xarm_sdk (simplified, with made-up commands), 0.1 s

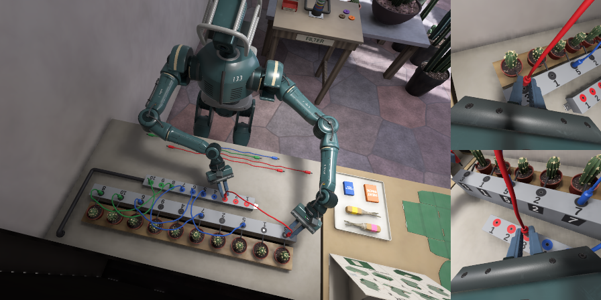R 541 99 897, 60 38 -71, 55 -84 1, 13. L 665 391 935, 56 -43 -70, -60 -80 1, 13. Base. Camera 897 107 1919, -49 -4 -87, -18 98 6
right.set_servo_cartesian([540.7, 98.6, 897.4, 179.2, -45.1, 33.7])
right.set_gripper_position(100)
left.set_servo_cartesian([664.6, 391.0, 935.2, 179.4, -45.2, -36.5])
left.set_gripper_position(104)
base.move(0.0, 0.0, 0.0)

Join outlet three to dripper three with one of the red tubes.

right.set_servo_cartesian([553.3, 98.3, 897.4, 178.9, -45.2, 33.7])
right.set_gripper_position(3)
left.set_servo_cartesian([666.5, 390.2, 934.2, 179.3, -45.2, -36.2])
left.set_gripper_position(3)
base.move(0.1, 0.1, 0.0)
